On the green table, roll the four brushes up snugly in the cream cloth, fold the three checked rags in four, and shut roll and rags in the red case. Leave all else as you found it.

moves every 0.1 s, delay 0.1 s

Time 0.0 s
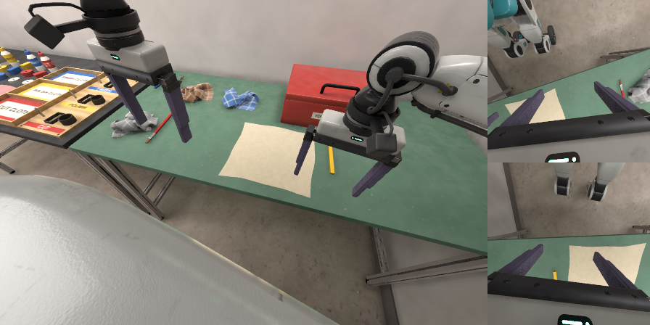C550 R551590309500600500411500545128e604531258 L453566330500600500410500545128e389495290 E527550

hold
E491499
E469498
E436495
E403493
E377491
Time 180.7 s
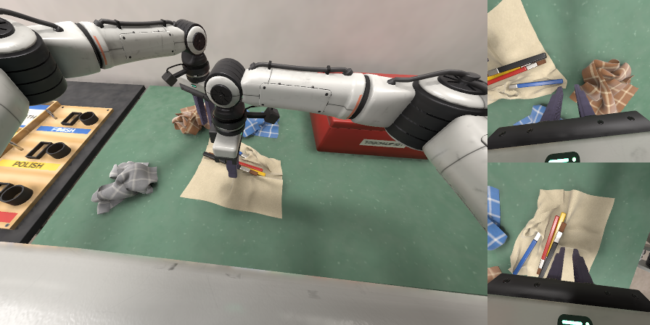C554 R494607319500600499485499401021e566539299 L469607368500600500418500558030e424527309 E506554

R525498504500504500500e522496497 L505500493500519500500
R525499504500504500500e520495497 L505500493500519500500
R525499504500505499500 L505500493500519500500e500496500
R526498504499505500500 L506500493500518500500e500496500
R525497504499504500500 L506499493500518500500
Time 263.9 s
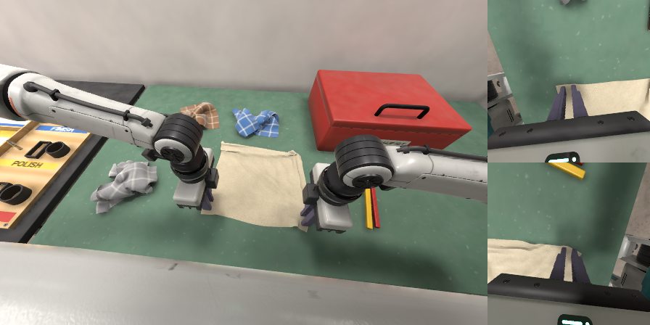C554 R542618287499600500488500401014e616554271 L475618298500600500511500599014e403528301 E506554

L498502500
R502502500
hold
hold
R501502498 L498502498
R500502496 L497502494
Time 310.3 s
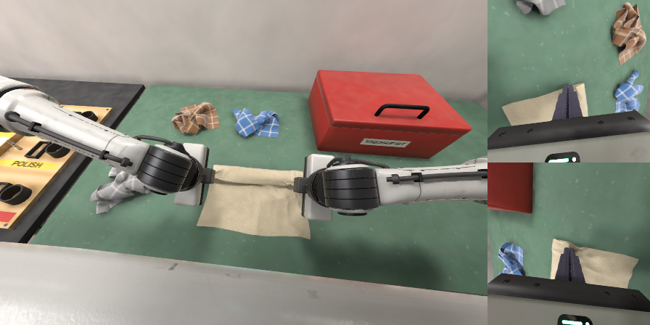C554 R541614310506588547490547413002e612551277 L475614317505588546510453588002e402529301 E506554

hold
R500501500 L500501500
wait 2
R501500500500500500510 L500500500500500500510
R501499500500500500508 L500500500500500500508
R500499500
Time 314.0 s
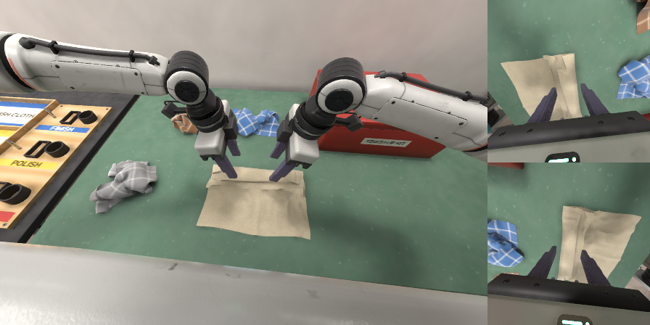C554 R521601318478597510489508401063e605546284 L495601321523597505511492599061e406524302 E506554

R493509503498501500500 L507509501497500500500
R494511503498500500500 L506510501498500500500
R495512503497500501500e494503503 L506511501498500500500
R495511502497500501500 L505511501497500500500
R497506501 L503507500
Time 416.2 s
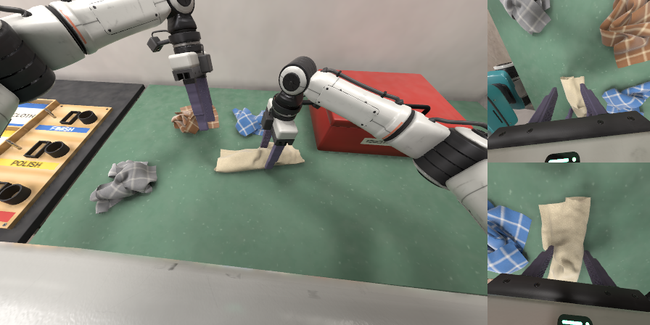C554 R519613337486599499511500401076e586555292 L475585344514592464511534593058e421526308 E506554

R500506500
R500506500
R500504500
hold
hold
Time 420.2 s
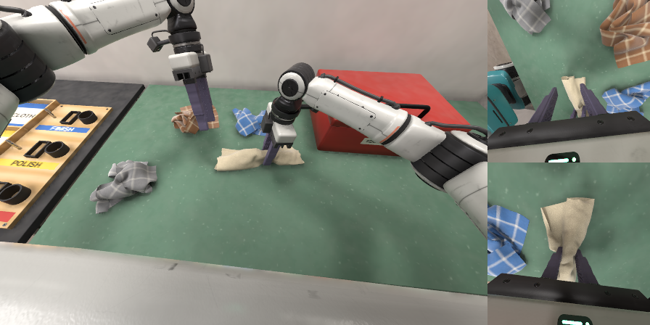C554 R518616337486599499511501401032e586557291 L475585344514592464511534593058e421526308 E506554

hold
hold
hold
hold
hold
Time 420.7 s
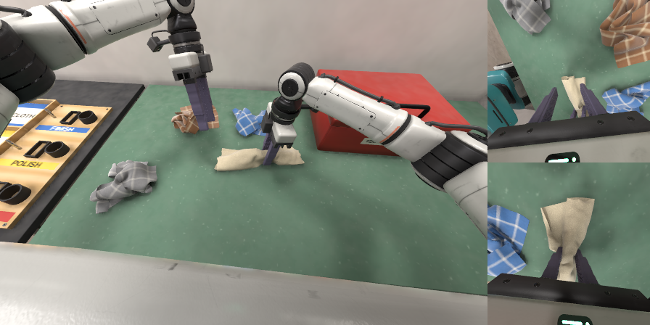C554 R518616337486599499511501401032e586557291 L475585344514592464511534593058e421526308 E506554

hold
hold
hold
hold
hold
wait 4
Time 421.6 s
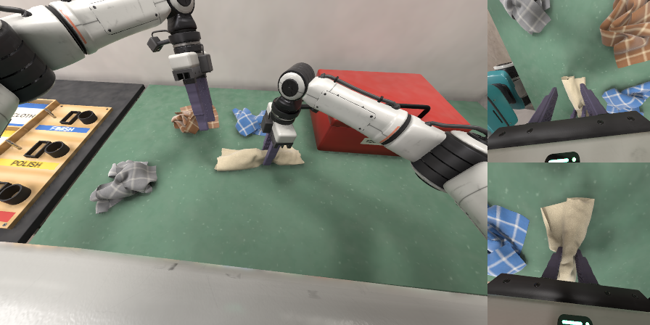C554 R518616337486599499511501401032e586557291 L475585344514592464511534593058e421526308 E506554

hold
hold
R500498500
R500496500
R500494499
R500493498
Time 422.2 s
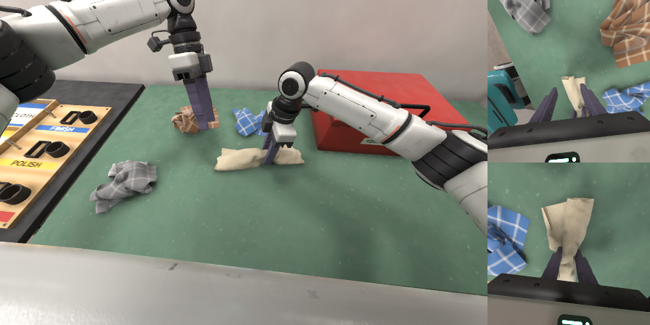C554 R518615337486599499511500401032e586556291 L475585344514592464511534593058e421526308 E506554

R500491497500501501500
R500489496499502501500
R500487496499502501500
R499487495500502501500
R499487493500502501500
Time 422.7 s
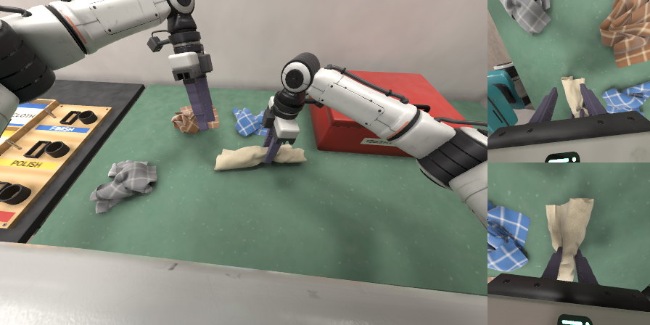C554 R518610335485599499509500400032e588555291 L475585344514592464511534593058e421526308 E506554

R499486492500502501500
R499485490500503501500
R499485487499504500500
R499484484499505500500
R498484483500505501500
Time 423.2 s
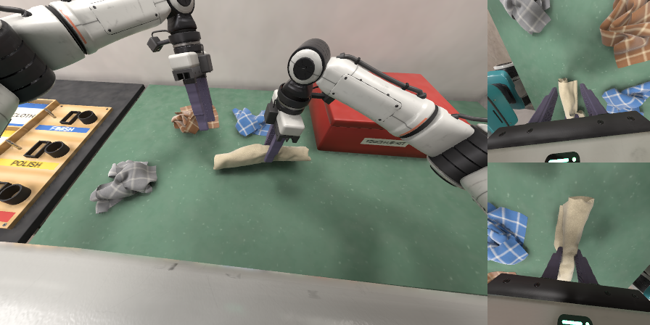C554 R518602330484599500504500400032e590553291 L475585344514592464511534593058e421526308 E506554

R498485483500504501500
R498486483499504501500
R498487483499505501500
R498489483500505500500
R498490483500504500500
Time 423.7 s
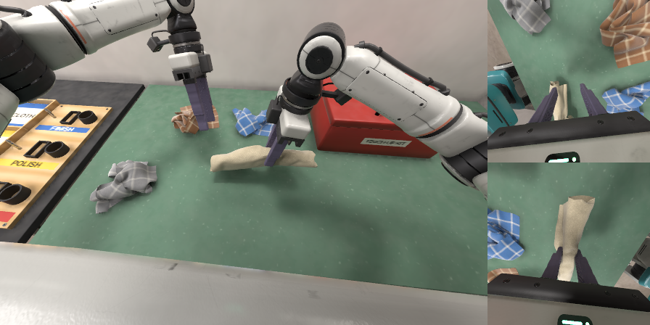C554 R517594321482598501494500400032e594551290 L475585344514592464511534593058e421526308 E506554

R498491485499504500500
R499495491
R499498497
hold
hold
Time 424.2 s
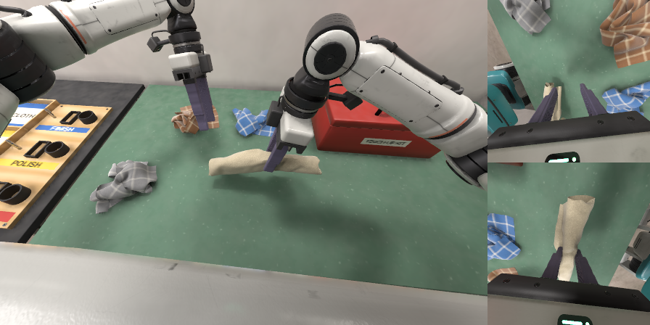C554 R516591314483598502489500401032e594550289 L475585344514592464511534593058e421526308 E506554

hold
hold
hold
hold
hold
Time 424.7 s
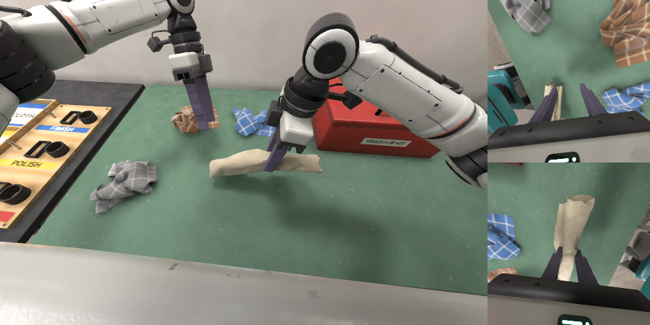C554 R516591315483598502489500401032e594550289 L475585344514592464511534593058e421526308 E506554

hold
hold
hold
hold
hold
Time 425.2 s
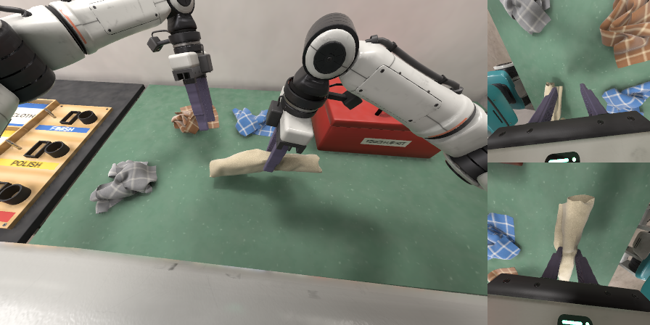C554 R516591315483598502489500401032e594550289 L475585344514592464511534593058e421526308 E506554

hold
hold
hold
hold
R501505508
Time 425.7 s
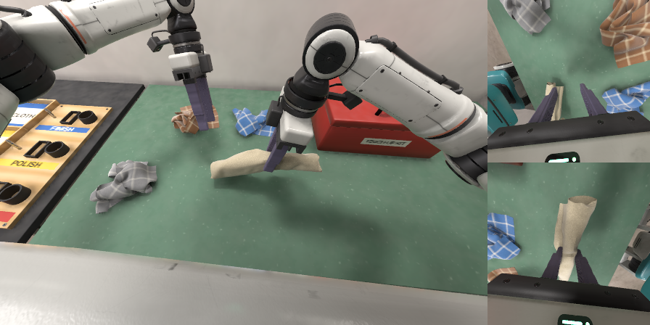C554 R516591314483598502489500401032e594550289 L475585344514592464511534593058e421526308 E506554

R502511517
R502514520
R502514520501500500500
R502514520
R502515520
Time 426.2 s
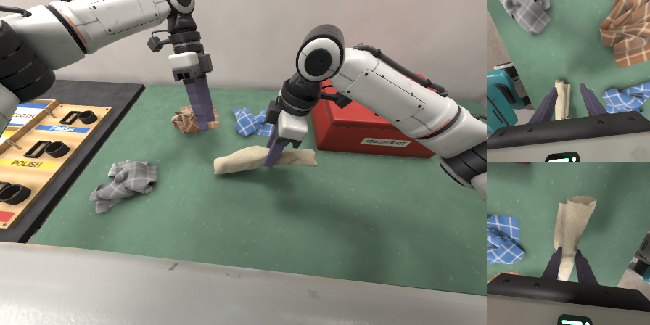C554 R517596323483598502489500401032e593552290 L475585344514592464511534593058e421526308 E506554

R502516519
R502516518e497502501
R502516518e497501501
R502515518
R502514516
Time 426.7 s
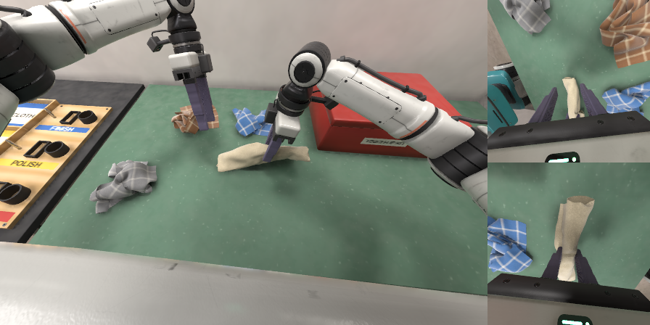C554 R518605333483598502489500401032e591554290 L475585344514592465511534593058e421526308 E506554

R502513514
R502511512
R501510510
R501508509
R501506507
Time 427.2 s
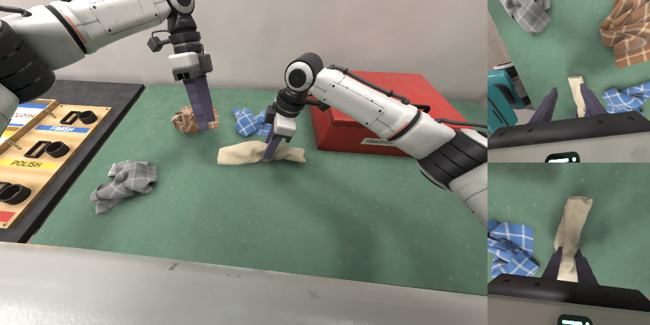C554 R519612340483598502489500401032e588556291 L475585344514592465511534593058e421526308 E506554

R501505505
R500504504
R500504503
hold
R500502500
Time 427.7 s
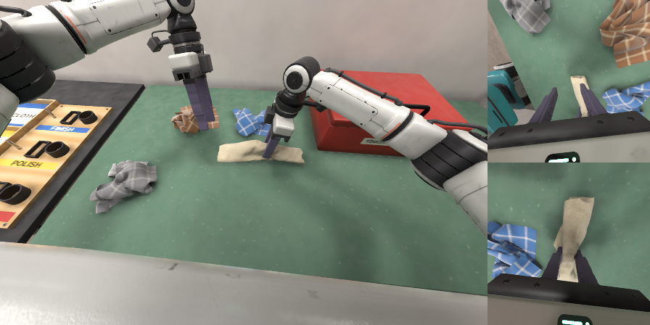C554 R519614343482598502489500401032e586557291 L475585344514592464511534593058e421526308 E506554

hold
hold
hold
hold
R501495501500501500500 L496500501501500500495
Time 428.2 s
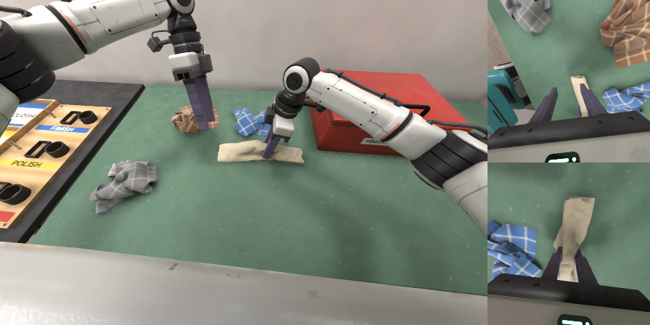C554 R519615343482598502489500401032e586557291 L475585344514592464511534593058e421526308 E506554

R501489501 L492500502502500500491e492494497
R500485501 L490500503503500500500e489496496
R500484501 L489500502503500500492e488499496
R500484502 L490500502503500500500e489498496
R500484502 L490500502503500500495
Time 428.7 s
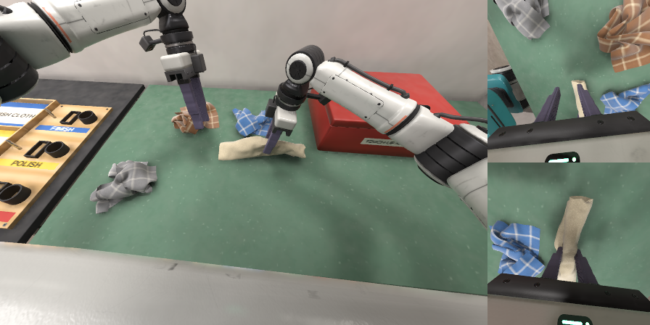C554 R520608344482598502488500401032e586554292 L470585345514594469511530595044e416525307 E506554

R500484501 L490500502502500500500
R500483501500500501500 L490500503502500499495
R500482501500500502500 L490500503503500499500
R500481501500500502500 L491500502503500500500
R500481501500500502500 L495499501
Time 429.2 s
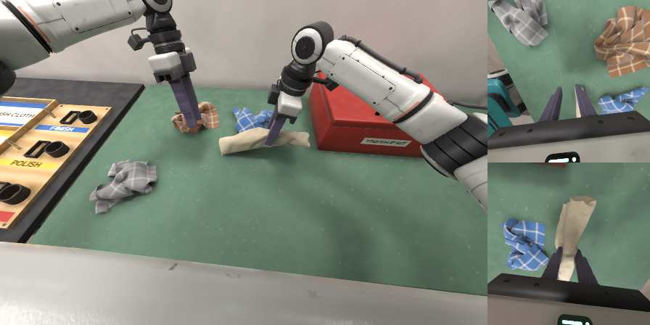C554 R520599344481598502488500401032e586550293 L465585347515595474511525596034e411524304 E506554

R500481501
R501482501500500502500 L500500500
R500483501
R500489501
hold
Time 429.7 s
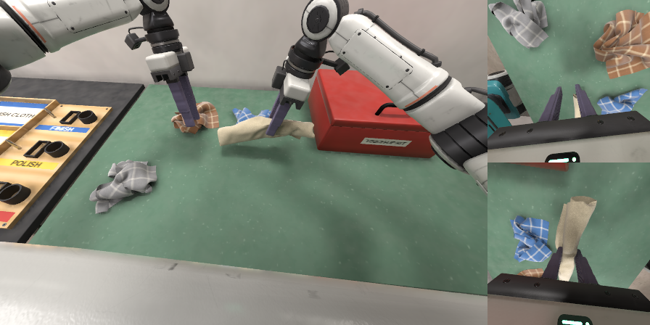C554 R520589345478598503488500401032e587546294 L464585347514596474511524596034e409524304 E506554

hold
hold
hold
hold
hold
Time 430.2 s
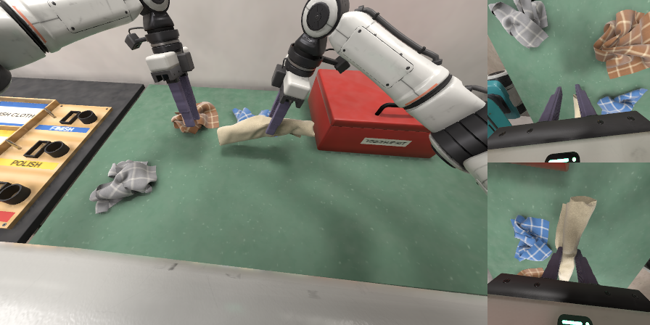C554 R520589345478598503488500401032e586545294 L464585347514596474511524596034e409524304 E506554

R499506492500500499500
R499512484500500498500
R499515481499500497500
R498514481499500497500e505505497
R497515480e507505496
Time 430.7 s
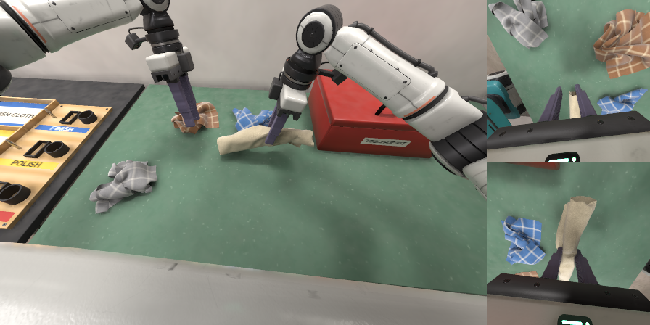C554 R519594338482598502488500401032e588548293 L464585347514596474511524596034e409524304 E506554

R497516479e509509494
R498517478e509513493
R498517479
R497517479
R498516479
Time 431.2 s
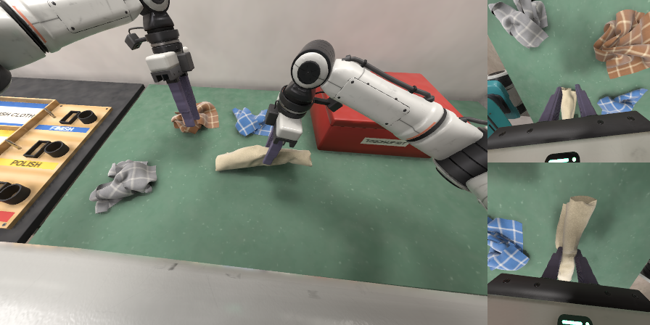C554 R518603327482598502488500401032e592553289 L464585347514596474511524596034e409524304 E506554

R498515481
R498514483
R498512484
R498509486
R499507488
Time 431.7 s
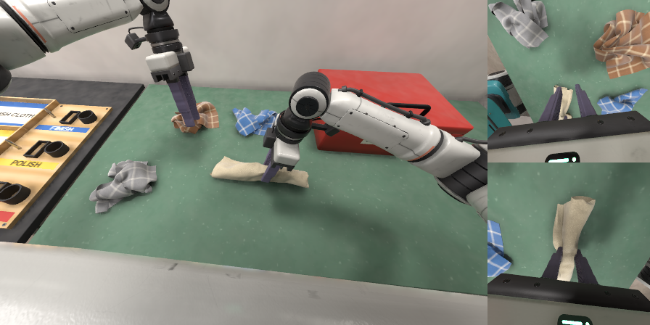C554 R516611317482598502488500401032e596559286 L464585347514596474511524596034e409524304 E506554

R499506490
R499505493
R499504495
R500504496
R500503496
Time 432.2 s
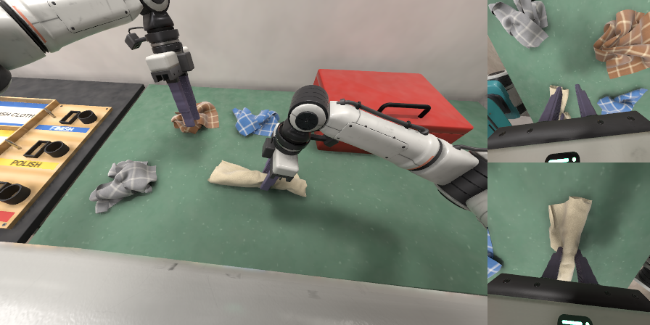C554 R516613313482598502488500401032e597561285 L464585347514596474511524596034e409524304 E506554

hold
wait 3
R500500500500500500515
hold
R499499500500500499528
R500497500
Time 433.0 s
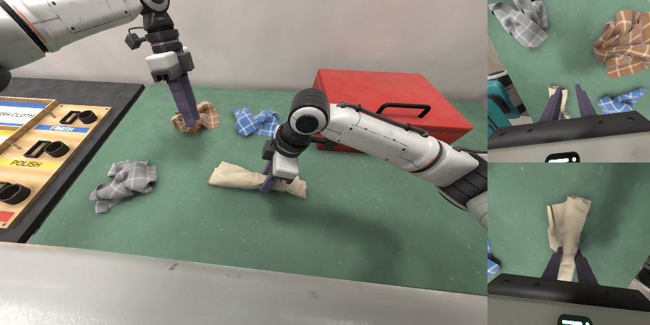C554 R516614312482598502488500401032e597562284 L464585347514596474511524596034e409524304 E506554

R500495500
R501491500
R502487500
R503484500
R503482500
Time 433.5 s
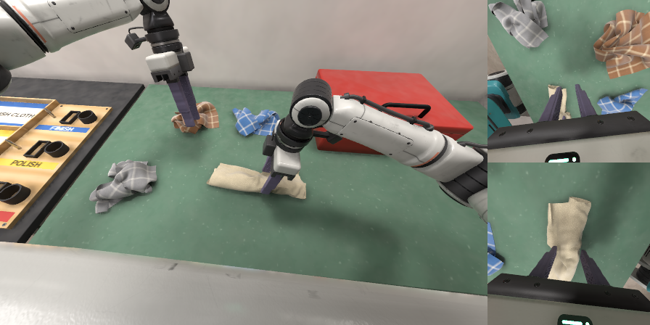C554 R516609312483599502488500401060e597560285 L464585347514596474511524596034e409524304 E506554

R504482501
R507484502500500500496
R511487505500499499500
R515490507500499498491
R518493509500500497500
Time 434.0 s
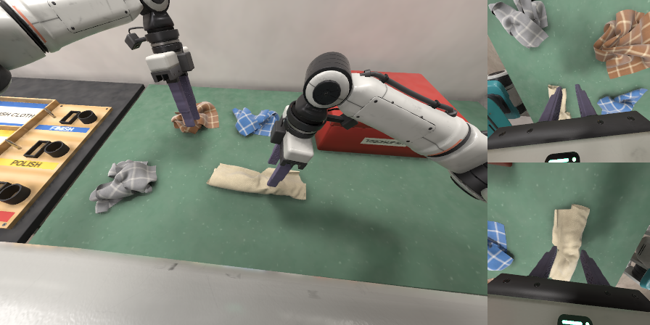C554 R520601314484599502489500401060e598555286 L464585347514596474511524596034e409524304 E506554

R520494509499501497487
R520494510499500497500
R521494511500500497494
R521494510500500497500
R520495510500500497494
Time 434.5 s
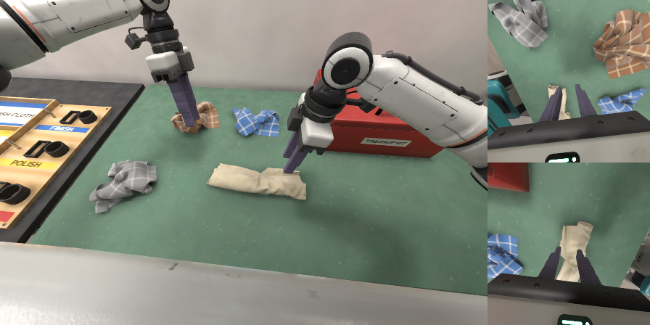C554 R532597319489599501489500401040e602552285 L464585347514596474511524596034e409524304 E506554

R520495510500500497500e507491497
R519495509500500497500e507486498
R512496506e505488499
R505499502
hold
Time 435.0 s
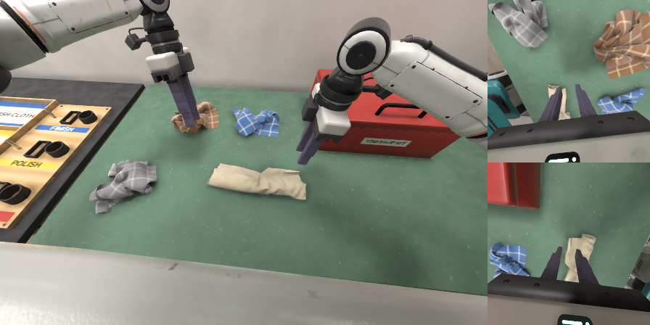C554 R540595323493600501489500401034e606546283 L464585347514596474511524596034e409524304 E506554

hold
R499504500500500499493 L507508494504500501493
R499507500499500499485 L515517487507501503485
R500509500 L518521484508501504500
R501509500500500499478 L518520485509500503486
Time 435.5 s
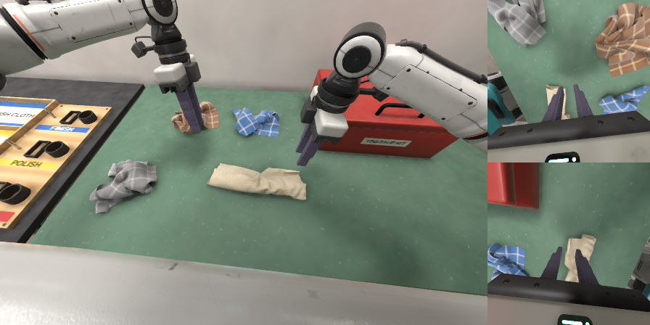C554 R540597323494600500489500401034e606547283 L468590343511598481511518598019e408525303 E506554

R500509500 L518519486509500503500
R499508500500500499495 L518519485508500503496e502499501
R500509500 L517519486508501503500e505497502
R501509500500500499500 L515517488508501503500e507499503
R501510499 L512516490
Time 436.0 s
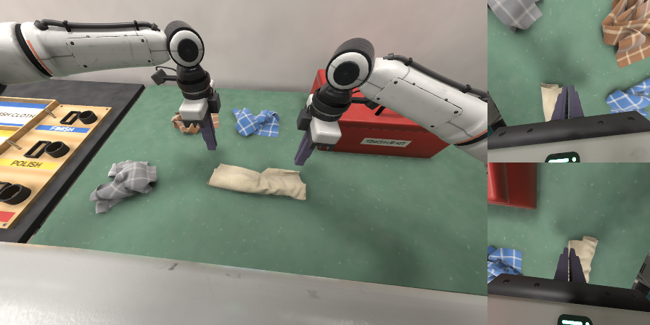C554 R540602323496600500489500401004e605549283 L478600336505600497511502599005e407525303 E506554

R500511499 L509515492
R499513499 L507514494500500500500
R500513500500500500495 L506513495500500500495
R500513499 L505513495
R500512499 L504512496
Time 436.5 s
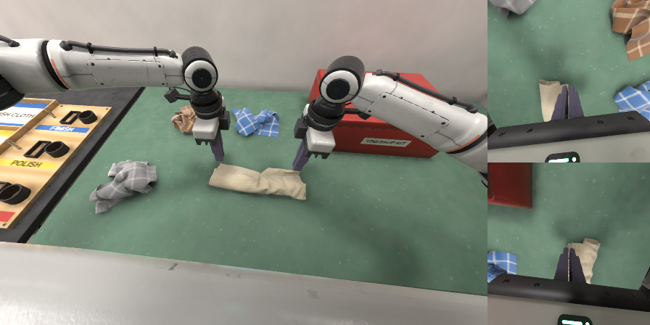C554 R540608323496600500489500401004e605552283 L482608332503600500511500599005e410528305 E506554

R500507500 L502507498
L501502499
hold
hold
hold
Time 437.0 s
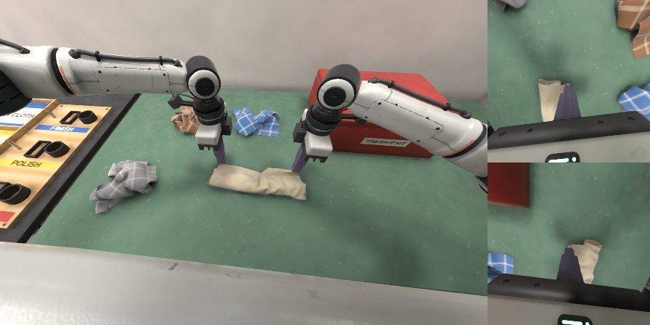C554 R540611323496600500489500401000e605553282 L483611331504600500511500599000e411529305 E506554

hold
R500501500 L500501500
R500503500 L500504500
R500505500 L500506500
R500506500 L500506500
R500506500 L500505500
R500506500 L500505500
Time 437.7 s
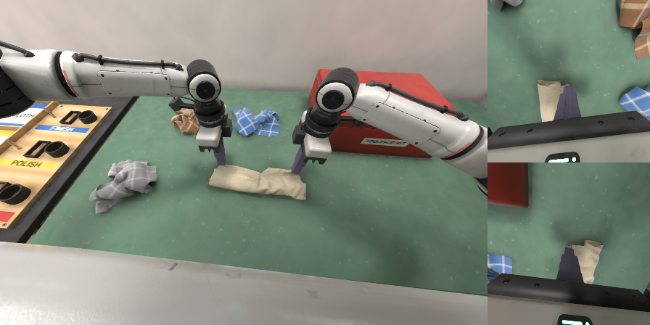C554 R540613323496600500489500401000e605554282 L483613331504600500511500599000e411530305 E506554

R500505500 L500506500
R501505500 L500506500
R501504500 L500504501
R500502500
L500501500
